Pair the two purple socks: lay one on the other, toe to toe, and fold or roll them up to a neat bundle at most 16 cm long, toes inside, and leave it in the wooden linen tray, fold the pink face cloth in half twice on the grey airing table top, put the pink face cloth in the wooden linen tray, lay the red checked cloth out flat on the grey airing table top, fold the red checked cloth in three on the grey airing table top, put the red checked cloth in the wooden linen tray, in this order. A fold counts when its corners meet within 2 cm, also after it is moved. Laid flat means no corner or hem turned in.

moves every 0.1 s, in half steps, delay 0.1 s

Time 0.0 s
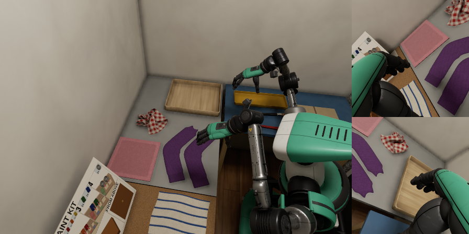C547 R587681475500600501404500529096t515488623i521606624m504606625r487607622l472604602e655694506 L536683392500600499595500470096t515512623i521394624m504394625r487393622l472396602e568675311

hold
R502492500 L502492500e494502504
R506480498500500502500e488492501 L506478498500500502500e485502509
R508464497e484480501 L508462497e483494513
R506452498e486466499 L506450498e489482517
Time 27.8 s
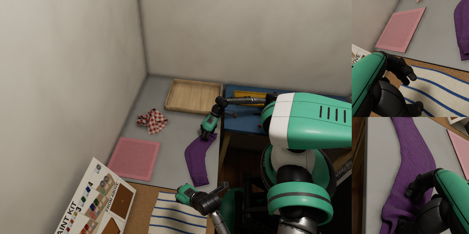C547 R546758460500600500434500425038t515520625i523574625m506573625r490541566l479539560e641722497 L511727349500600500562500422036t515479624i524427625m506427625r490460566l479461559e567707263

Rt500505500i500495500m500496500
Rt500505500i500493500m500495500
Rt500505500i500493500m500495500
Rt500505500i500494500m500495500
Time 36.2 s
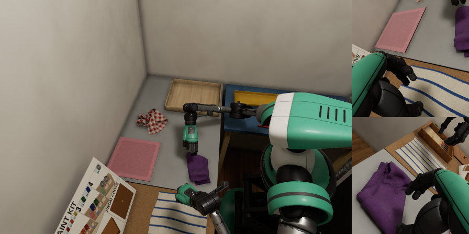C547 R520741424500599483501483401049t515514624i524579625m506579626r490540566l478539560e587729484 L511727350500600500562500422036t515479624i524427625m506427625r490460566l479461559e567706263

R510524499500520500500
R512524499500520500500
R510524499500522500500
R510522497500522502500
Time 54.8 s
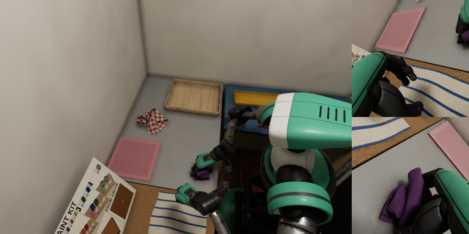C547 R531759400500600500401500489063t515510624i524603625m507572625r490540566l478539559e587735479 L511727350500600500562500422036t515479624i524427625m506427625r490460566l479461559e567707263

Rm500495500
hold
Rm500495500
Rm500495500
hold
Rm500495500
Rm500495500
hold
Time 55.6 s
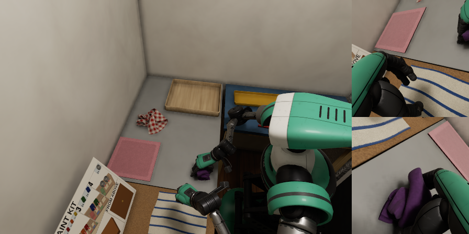C547 R531759400500600500401500489060t515509624i524603625m507566625r490540566l478539559e587735479 L511727350500600500562500422036t515479624i524427625m506427625r490460566l479461559e567707263

Rm499495500
Rm499495500
Rm500495500
R502508502m500495500
Rm500495500
Rm500495500
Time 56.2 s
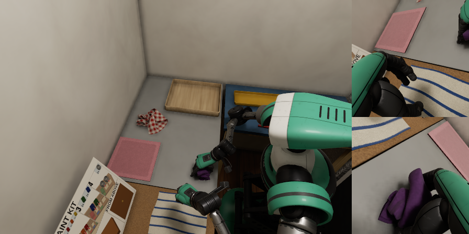C547 R531759400499600500401499489059t515509624i524603625m506561625r490540566l478539559e587735479 L511727350500600500562500422036t515479624i524427625m506427625r490460566l479461559e567707263

Rm500495500
Rm500495500
Rm500495500
Rm500495500
Rm500495500
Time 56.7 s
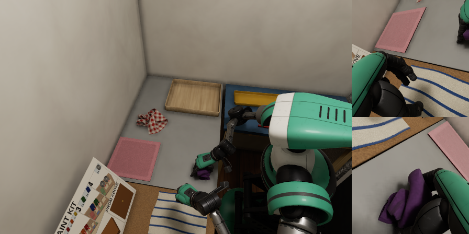C547 R531759400499600500401499489057t515509624i524603625m507557625r490540566l478539559e587735479 L511727350500600500562500422036t515479624i524427625m506427625r490460566l479461559e567707263

R504506500m500494500
Rt500501500
Rm500494500
Rm499494500
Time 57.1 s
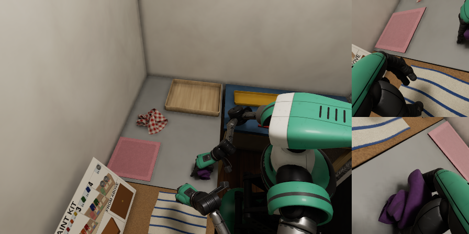C547 R531759400499600501401500489055t515508624i524603625m507553626r490540566l478539559e587735479 L511727350500600500562500422036t515479624i524427625m506427625r490460566l479461559e567707263

Rm499494500
Rt501513500i500495502m499495497r500500499
Rt502526497i499488503m499490493r500500497l501500497
Rt503538492i499481504m498485490
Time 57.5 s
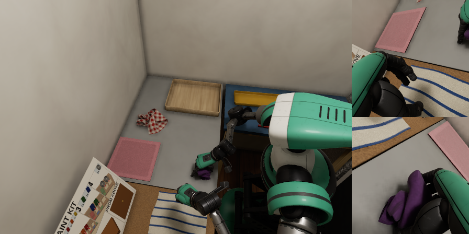C547 R532759400500600501401500489046t515513624i523599626m506549625r490540564l479539559e587735479 L511727350500600500562500422036t515479624i524427625m506427625r490460566l479461559e567707263

Rt503535491i499483502m498484491r500500497
Rt501528492i499485500m497483492r500500497l501500498
R502502502i499487499m497482491l501500498
R500480506500500498500t500523493r500500497l500500498
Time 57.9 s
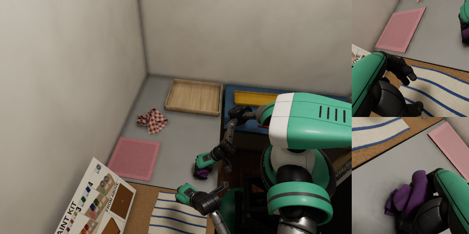C547 R531759400499600500401499489025t518528623i523588629m507549626r490540561l479539556e587735479 L511727350500600500562500422036t515479624i524427625m506427625r490460566l479461559e567707263

R493452513t500524492i500490498l500500498
R483426521t500526490i500494498m497481488r500501497l500500498
R480420533500502500500t501531488i500490497l500501498
R476438560500508500500
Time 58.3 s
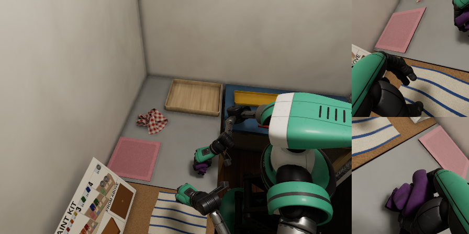C547 R528745404499600500401499490016t518531622i522573625m507550627r490541558l479540553e584731480 L511727350500600500562500422036t515479624i524427625m506427625r490460566l479461559e567707263

R474460584500510502500r499501499l500501499
R475480598500512502500t500528489r499501499l500501499e548466557
R475490600500512502500t500528488
R477492602500512502500r500501499l500501499
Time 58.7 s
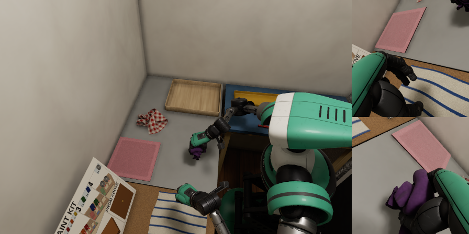C547 R524740421498600500400498497012t519533623i522569624m507552627r490542557l478541552e589726488 L511727350500600500562500422036t515479624i524427625m506427625r490460566l479461559e567706263

R481492602500512502500t500528488
R485492601500512504500
R489492603500514504500
R493492603502514504500i500498499
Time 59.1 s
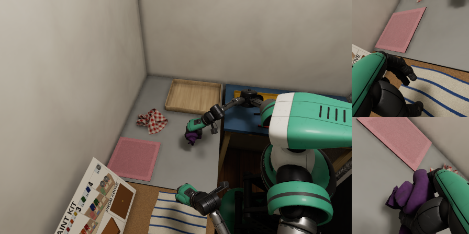C547 R520738444496600500400496505012t518534622i522569624m507552628r490543556l478542551e603718498 L511727350500600500562500422036t515479624i524427625m506427625r490460566l479461559e567706263

R495492603502514502500
R495492603500514502500
R495490603500514504500
R495490603502512504500
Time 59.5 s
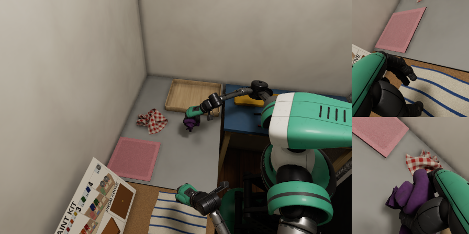C547 R518736466494600501401494516011t518534622i522568623m507553628r490543556l478542551e616708505 L511727350500600500562500422036t515479624i524427625m506427625r490460566l479461559e567706263

R495492603502512504500
R497492602500514502500
R497490602500514502500
R495492603502514504500
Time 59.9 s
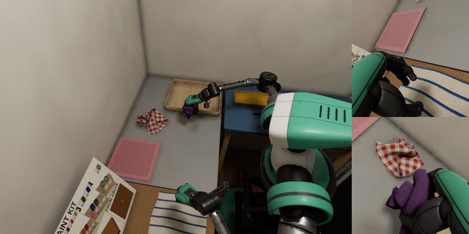C547 R517735489492600502403492525011t518534622i522568623m507553628r490543556l478542551e626695507 L511727350500600500562500422036t515479624i524427625m506427625r490460566l479461559e567706263

R495492603502514504500
R495490603500512504500
R495490603502512504500
R497492602502514502500
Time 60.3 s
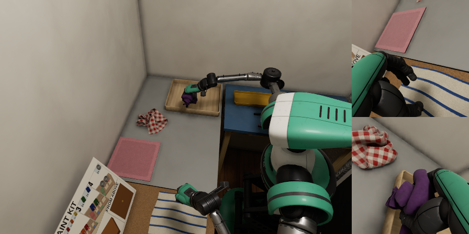C547 R516733511490599503406489533011t517534622i522568623m507553628r490543556l478542551e629689507 L511727350500600500562500422036t515479624i524427625m506427625r490460566l479461559e567706263

R495494603502514502500
R493498603502512502500
R491504603502508502500e472542498
R487510601502506502500e458546497
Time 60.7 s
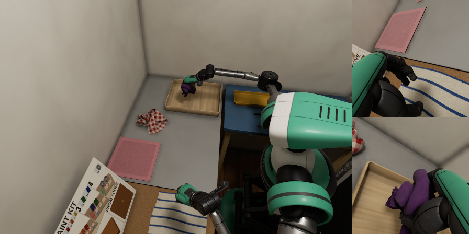C547 R515732534489599505410488541011t517534622i522568623m507553628r490543556l478542551e626693507 L511727350500600500562500422036t515479624i524427625m506427625r490460566l479461559e567706263

R483516599e445550492
R481522598e431544489
R483524597e421534484
R484540587e418524480
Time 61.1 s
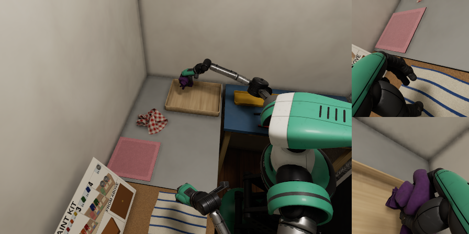C547 R511736556488599505410487543011t517534622i522568623m507553628r490543556l478542551e615703506 L511727350500600500562500422036t515479624i524427625m506427625r490460566l479461559e567706263

R485556571e422512479
R491568541
R497570514
R500560504
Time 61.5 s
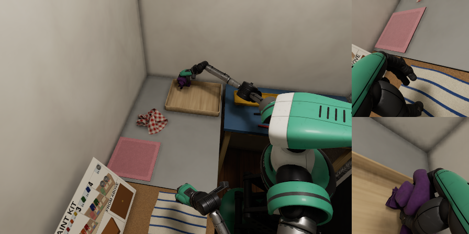C547 R509750568488599506410487543011t517534622i522568623m507553628r490543556l478542551e599708501 L510727350500600500562500422036t515479624i524427625m506427625r490460566l479461559e567706263

R500544500
R500522500
hold
hold
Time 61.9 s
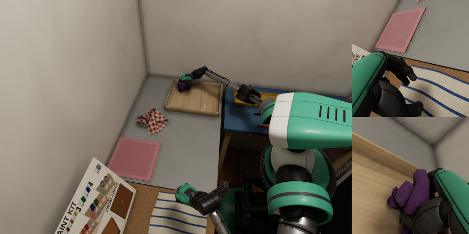C547 R509756568488599506411486543011t517534622i522568623m507553628r490543556l478542551e598711500 L511727350500600500562500422036t515479624i524427625m506427625r490460566l479461559e567706263

hold
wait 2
R500500500498500500500
hold
hold
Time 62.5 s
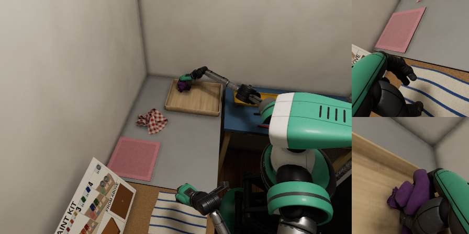C547 R509756568488599506410487542011t517534622i522568623m507553628r490543556l478542551e598710500 L511727350500600500562500422036t515479624i524427625m506427625r490460566l479461559e567706263

hold
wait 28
Rt502525490i500501501m497479488 L477500516500494500500t500502500i500498500m500498500
Rt500509498i501508502m499497496r500499502l500499501 L452502533500488500500
Rt498482503i501519502m500526500r500496505l501497504 L431504549500486498500
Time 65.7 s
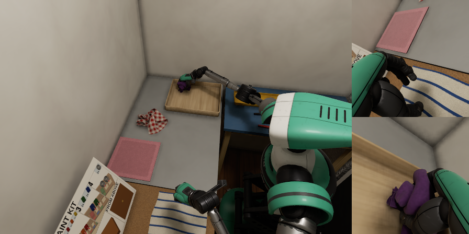C547 R509756568488599506410486542012t517534622i522569624m507554628r490543556l478542551e598710500 L507727352500600500565500424038t515479624i524426625m506426625r490460566l479461559e565708265

Rt498468502i501523501m499534498r500497508l500499506 L422504558500484500500
Rt498464500m499532497r500499507l501499504 L416504562498480502500
R502500500t499470497m499523496r500500506l500500502 L412504562498478502500
Rt499479496m500509498r500500503l500500502 L412504564500480502500
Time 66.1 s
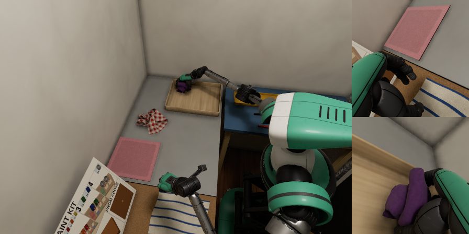C547 R508756568488599506411487543071t516504625i524592626m506588626r490540564l478540557e598710500 L490728364500600500574499433040t515480624i524425625m506425625r490460566l479461559e549716281

Rt500488497m500503500l500500502 L412504564500480502500
Rt501494499 L410504565500478502500
Rt500505502l501500501 L410504565500478502500
Rt500510503m500499500l501500501 L410504563500480502500
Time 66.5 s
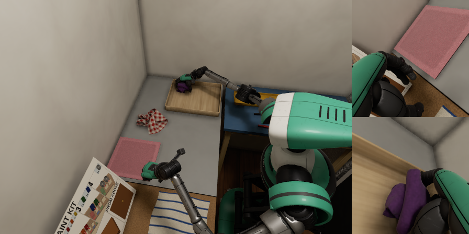C547 R509756568488599506411487543090t516488622i524593626m506594625r490540566l478540558e598710500 L471729378501600500584499445040t515480624i524425625m506425625r490460566l479461559e537716301

Rt499512502 L412504562500480502500
Rt500511501 L416504560502480502500
Rt500508501i500498500m500497500r500500499 L422504554502480502500
Rt500511501i500494500m500494500r500500497l500500498 L433502545500484504500
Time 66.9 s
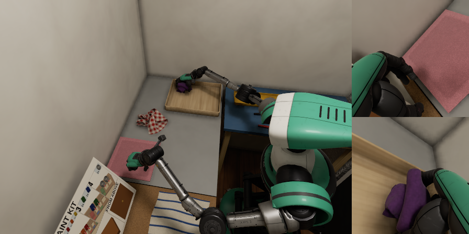C547 R509756568488599505411487543079t515499624i524593626m506593625r490540566l479539559e598710500 L453730391502600500591498458040t515480624i524425625m506425625r490460566l479461559e530709322

Rm500494500 L448502536500488504500
Rt500507501r500500497l500500497 L469502520500492502500
Ri500498500m500497500r500500497
Rt500502500l500500498
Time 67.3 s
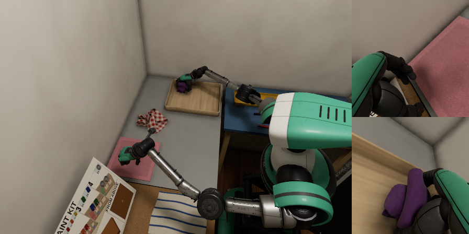C547 R509756568488599505411487543066t515506625i524587626m506587625r490540563l479540557e598710500 L444731398501600500594499465040t515480624i524425625m506425625r490460566l479461559e529701337

Rt500501500m500499500r500501498
Rt500500499r500501500
Rr500501501l501500501
Rr500500502l501500502
Ri500499500m500499500
Rt500501500i500498500r500500502
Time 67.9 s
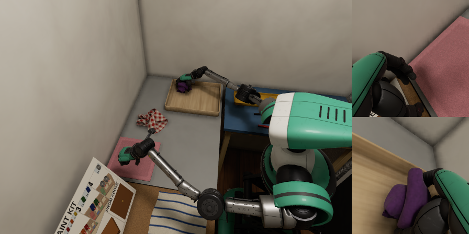C547 R509756568488599505411487543065t515506624i524587626m506586625r490541563l479540557e598710500 L443731398501600500594499465040t515480624i524425625m506425625r490460566l479461559e529701337

Rl500500501
hold
R500496500m500499500l500500501
R498474496r500500501
R495444492
R495418488t500499500i500501500m500502500l500500501
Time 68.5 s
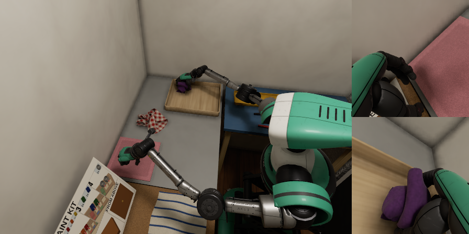C547 R508753568488599505411487543063t515507624i523585626m506584625r490541565l479540558e598710500 L443731398501600500594499465040t515480624i524425625m506425625r490460566l479461559e529701337

R492406478500498498500i500502500r500500501
R485414455500494496500t500497500i500505500m500505500
R477430431498492496500t500501500i500501500m500501500
R474450414496490494500
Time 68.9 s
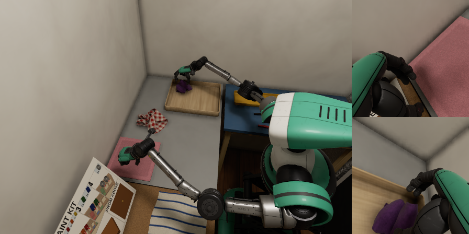C547 R506734560489599505409488540068t515505624i524588626m506588625r490541566l479540559e600705502 L443731398501600500594499465040t515480624i524425625m506425625r490460566l479461559e529701337

R473464406496488494500t500504500m500497500
R473470400496486494500t500505500i500496500m500495500
R471472400497486492500t500506500i500496500m500495500e490496497
R471472400497486492500t500506500i500496500m500495500
